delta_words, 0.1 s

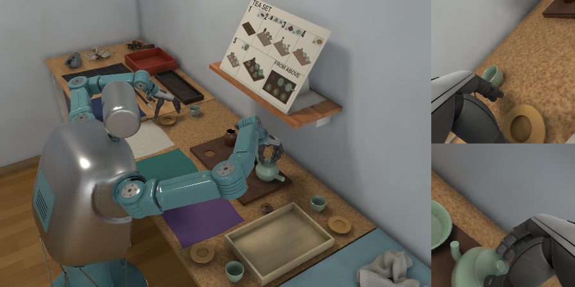R 218 996 1271, 0 100 0, 88 0 47, 35, tips 15 21 124, 21 71 125, 4 72 125. L -221 1043 1680, 0 100 0, -88 0 -47, 96, tips 15 13 123, 21 -103 125, 4 -108 124. Base. Camera 1098, 1 59 81, 100 -1 0

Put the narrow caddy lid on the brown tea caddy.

R left 1 up 8 near 2 tipaway 0 open 1t500500500i500501500m500500500 L right 0 close 1t500500500i500496498m500500500 B500500500
